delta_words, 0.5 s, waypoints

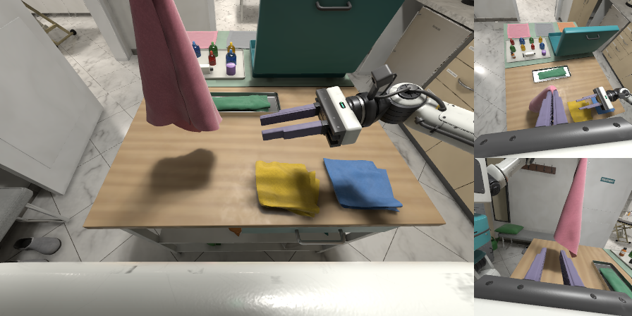R 67 285 283, -97 24 -1, -1 0 100, 35. L -129 3 316, 24 82 52, 97 -21 -12, 3. Base. Head 0 55. Camera 1310, 0 82 57, 100 0 0

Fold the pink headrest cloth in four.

L right 0 open 3 B500500500
